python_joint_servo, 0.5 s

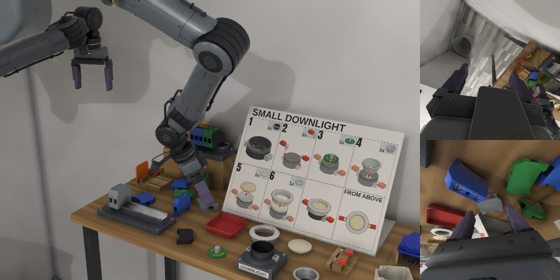R joints -17 65 -40 106 -20 -59 145, 235 -460 44, 17 -38 -91, 91 43 -1, 70. L joints 24 -11 -40 88 19 -114 24, 460 -54 268, 0 0 -100, 0 -100 0, 94. Torso joints 611. Base. Camera -1054 -744 707, 91 19 -36, 20 -98 0
right.servo_j([-0.296, 1.138, -0.696, 1.849, -0.352, -1.025, 2.527])
right.gripper.move(0.070)
left.servo_j([0.421, -0.192, -0.705, 1.529, 0.332, -1.992, 0.412])
left.gripper.move(0.094)
torso.move(0.611)
base.move(0.000, 0.000, 0.000)

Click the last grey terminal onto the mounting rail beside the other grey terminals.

right.servo_j([-0.305, 1.175, -0.674, 1.846, -0.409, -0.907, 2.515])
